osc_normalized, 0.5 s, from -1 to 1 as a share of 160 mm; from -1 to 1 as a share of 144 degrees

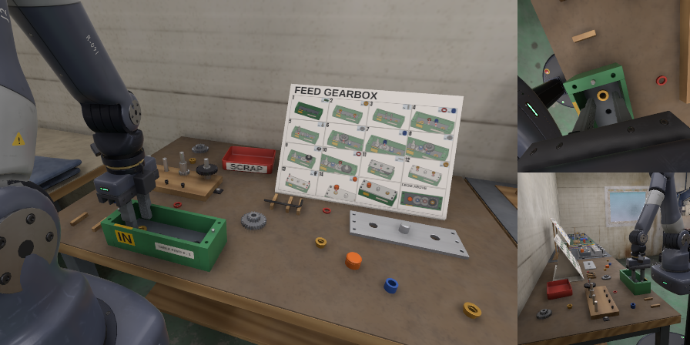R 322 73 47, 0 0 -100, 100 0 0, 32. Base. Camera -19 -273 394, 85 24 -48, 28 -96 2

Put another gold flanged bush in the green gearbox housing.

[0.195, 0.097, 0.485, 0.000, 0.000, 0.000, 0.21, 0.000, 0.000, 0.000]
